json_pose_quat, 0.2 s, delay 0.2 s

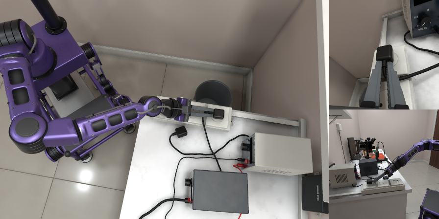R 574 428 68, 47 76 -46, 66 -64 -39, 9. Camera 707 129 934, -26 19 -95, 58 82 0
{"arm": {"position": [0.574, 0.428, 0.068], "rotation": [0.349, -0.820, -0.239, -0.386], "gripper": 0.009}}

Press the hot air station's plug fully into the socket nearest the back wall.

{"arm": {"position": [0.572, 0.429, 0.067], "rotation": [0.351, -0.818, -0.238, -0.388], "gripper": 0.026}}
